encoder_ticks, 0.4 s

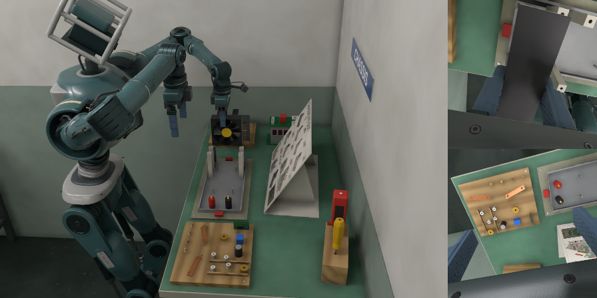R joints 127 42 -92 118 -55 97 -103, 325 -137 399, 0 0 -100, 0 100 0, 110. L joints 110 61 -114 117 -84 80 -126, 403 265 200, 0 0 -100, 0 -100 0, 38. Torso joints 452. Base. Camera 616 -1270 995, -12 85 -51, 99 12 -4
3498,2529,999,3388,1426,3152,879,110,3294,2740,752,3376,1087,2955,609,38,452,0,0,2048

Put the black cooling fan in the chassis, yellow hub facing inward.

3498,2529,999,3388,1426,3152,879,110,3281,2739,747,3378,1073,2942,617,0,452,0,0,2048
